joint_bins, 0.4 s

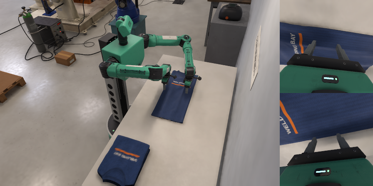R joints 99 -12 -118 100 -87 60 99, 374 161 89, 1 -1 -100, 19 -98 1, 70. L joints 79 45 -97 103 79 -78 -110, 570 222 89, 1 0 -100, 19 -98 0, 71. Torso joints 677. Base. Camera 1110 -1150 1429, -46 57 -69, 81 58 -7

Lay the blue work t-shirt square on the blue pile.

114 125 125 120 117 129 129 163 120 122 126 118 123 135 125 165 126 128 128 128
